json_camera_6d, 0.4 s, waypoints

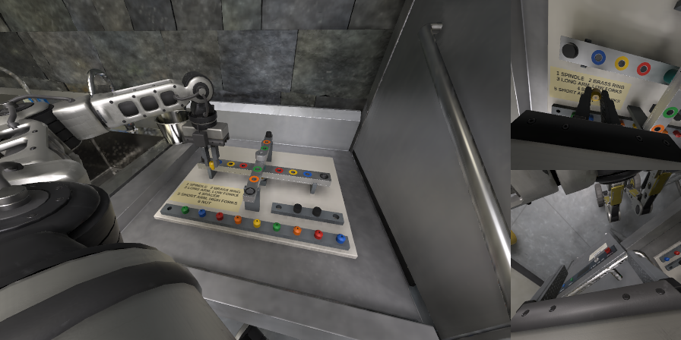R 324 177 -34, 0 79 62, -77 -40 51, 110. L -132 -24 518, 0 79 61, 98 13 -16, 17. Base. Head 40 38. Camera 415, 0 -79 -62
{"right": {"position": [0.324, 0.177, -0.034], "rotation": [-0.642, 0.474, -0.603, -0.767, -0.396, 0.506], "gripper": 0.110}, "left": {"position": [-0.132, -0.024, 0.518], "rotation": [0.207, -0.600, 0.773, 0.978, 0.126, -0.165], "gripper": 0.017}, "base": [0.000, 0.000, 0.000], "head": [0.699, 0.665]}

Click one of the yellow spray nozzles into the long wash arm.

{"right": {"position": [0.324, 0.177, -0.035], "rotation": [-0.642, 0.473, -0.603, -0.767, -0.396, 0.505], "gripper": 0.110}, "left": {"position": [-0.085, -0.050, 0.555], "rotation": [0.208, -0.606, 0.768, 0.978, 0.126, -0.165], "gripper": 0.000}, "base": [0.000, 0.000, 0.000], "head": [0.697, 0.664]}
